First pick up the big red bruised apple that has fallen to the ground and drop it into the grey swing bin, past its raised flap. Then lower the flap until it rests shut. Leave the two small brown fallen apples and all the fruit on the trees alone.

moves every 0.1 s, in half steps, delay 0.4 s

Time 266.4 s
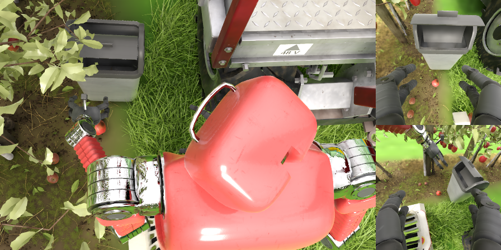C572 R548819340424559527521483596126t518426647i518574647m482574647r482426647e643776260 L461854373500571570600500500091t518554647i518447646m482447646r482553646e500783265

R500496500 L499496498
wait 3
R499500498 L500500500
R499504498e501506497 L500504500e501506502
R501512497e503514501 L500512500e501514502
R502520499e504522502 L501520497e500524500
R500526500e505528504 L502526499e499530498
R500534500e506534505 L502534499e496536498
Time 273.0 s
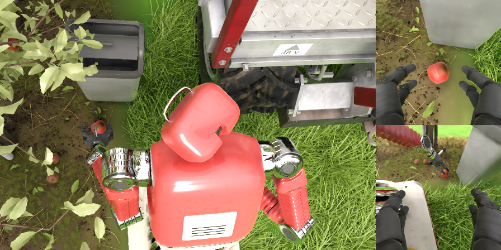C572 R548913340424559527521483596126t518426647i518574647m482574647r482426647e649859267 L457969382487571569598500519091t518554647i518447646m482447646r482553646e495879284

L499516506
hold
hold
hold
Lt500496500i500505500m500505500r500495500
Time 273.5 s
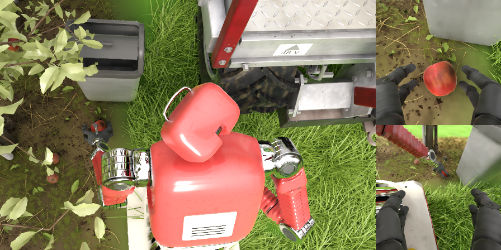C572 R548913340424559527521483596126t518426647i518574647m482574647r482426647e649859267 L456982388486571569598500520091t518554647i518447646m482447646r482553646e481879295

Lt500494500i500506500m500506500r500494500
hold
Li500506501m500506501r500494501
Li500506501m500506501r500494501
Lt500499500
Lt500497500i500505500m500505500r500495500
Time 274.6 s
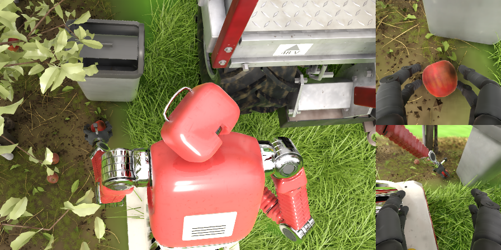C572 R548913340424559527521483596126t518426647i518574647m482574647r482426647e649859267 L456982388486571569598500520071t518546647i518459647m482459647r482542647e481879295

Lt500495500i500500499m500505500
Lt500495500m500501500
Lt500499500i500501500m500501500
Lt500495499i500510499m500509498r500491499
Lt500490498i500518497m500518496r500483497
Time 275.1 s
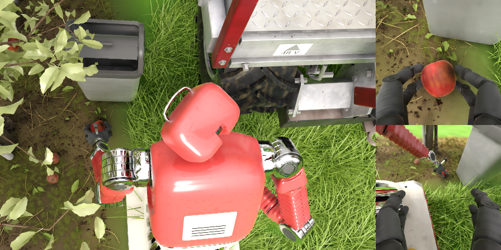C572 R548913340424559527521483596126t518426647i518574647m482574647r482426647e649859267 L456982388486571569598500520060t518539647i518463647m482465647r482541647e481879295

Lt500485497i500522495m500523494r500478495
L500484500503500501500m500521495r500479496
L500462500506500501500m500520495
L501436502509500503500i500519496
L502410503514502503500
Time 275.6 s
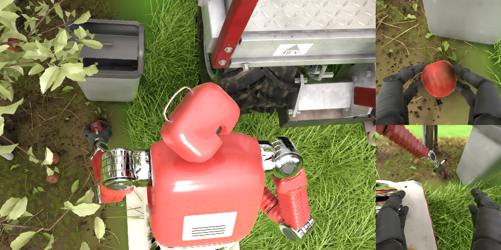C572 R548914340424559527521483596126t518426647i518574647m482574647r482426647e649859267 L456983388486572568598500520055t519537646i518466646m482467646r482539647e481879295

L505394504519502504500
L508388509524504503500
L516392513525504505500
L515394514525504505500
L517394515527504503500
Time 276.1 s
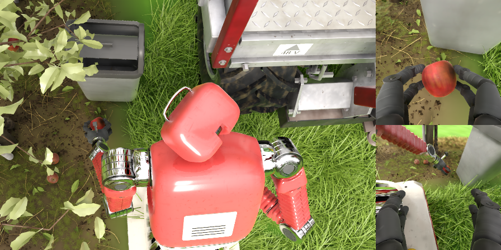C572 R548913340424559527521483596126t518426647i518574647m482574647r482426647e649859267 L456965388486564575598500519055t519536646i518466646m482468646r482538646e491878283

L513394515525504505500
L516392516525506505500
L516392516524506503500
L513396515521506502500
L515394514521506502500
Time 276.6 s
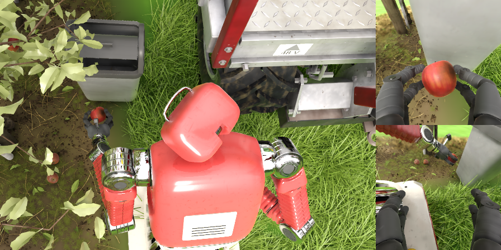C572 R548914340424559527521483596126t518426647i518574647m482574647r482426647e649859267 L460938392487547588599499515055t519536646i518466646m482468646r482538646e491875270

L514394513519506504500
L513392515518508502500
L513396515518508502500
L512394514518506502500
L514398513517506500500
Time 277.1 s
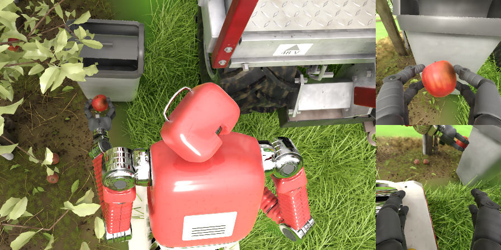C572 R548914340424559527521483596126t518426647i518574647m482574647r482426647e649859267 L464911396490529595599500510055t519536646i518466646m482468646r482538646e489872263

L511410512514506500500
L507428510513506501500
L506446508508504502500
L503464505506502501500
hold
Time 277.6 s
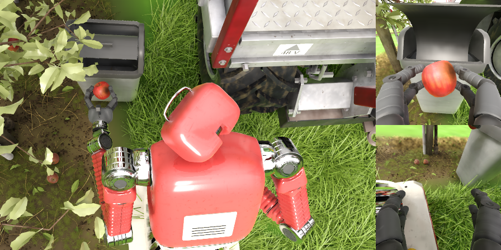C572 R548914340424559527521483596126t518426647i518574647m482574647r482426647e649859267 L467886399496515599600499504055t519536646i518466646m482468646r482538646e490871262

hold
L502498499
hold
hold
L499498520503500501500
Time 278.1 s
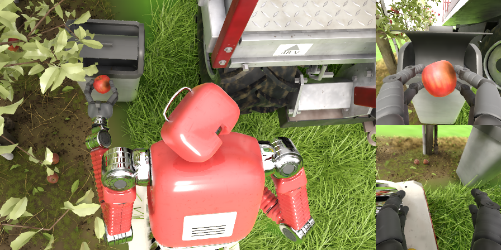C572 R548914340424559527521483596126t518426647i518574647m482574647r482426647e649859267 L468878401498511599600500502055t519536646i518466646m482468646r482538646e490872263

L498498543
L498500567503500501500
L498500582504500499500
L498502592504500499500
L498502589504500502500
L499500579504500502500
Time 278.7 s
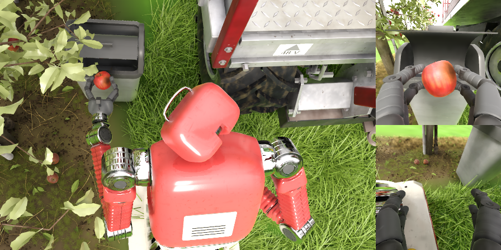C572 R548913340424559527521483596126t518426647i518574647m482574647r482426647e649859267 L468878408498509600600500502055t519536646i518466646m482468646r482538646e490875270

L498500567503500501500
L499498552502500499500
L499498534502500499500
L500498517
L499498506
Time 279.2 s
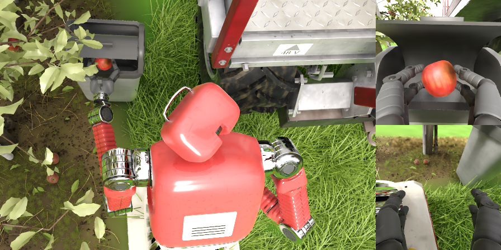C572 R548914340424559527521483596126t518426647i518574647m482574647r482426647e649859267 L467879430498506600600500502055t519536646i518466646m482468646r482538646e488880291

hold
hold
Lt500493499i500510498m500510498r500490499
Lt500501500i500501500m500501500r500499500
Li500499500m500499500r500501500
hold
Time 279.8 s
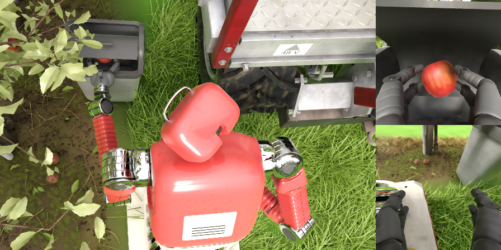C572 R548914340424559527521483596126t518426647i518574647m482574647r482426647e649859267 L467880435498505600600500502057t519538646i518465646m482467646r482540647e487880296

Lt500501500i500499500m500499500r500501500
Li500499500
Lt500505500i500495500m500495500r500504500
Lt500508500i500491500m500487500r500509500
Lt500508500i500489500m500483499r500512499
Lm500488499r500508499
Li500496500m500496500r500502500
Lm500501500r500497500
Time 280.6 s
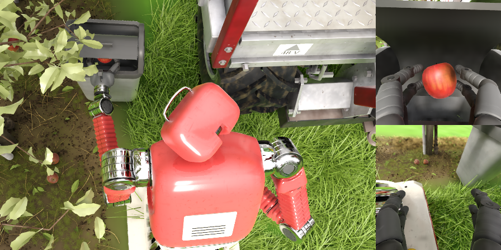C572 R548914340424559527521483596126t518426647i518574647m482574647r482426647e649859267 L467880435498505600600500502067t519543646i518460646m482460647r482545647e487880296

hold
Lm500502500
hold
hold
hold
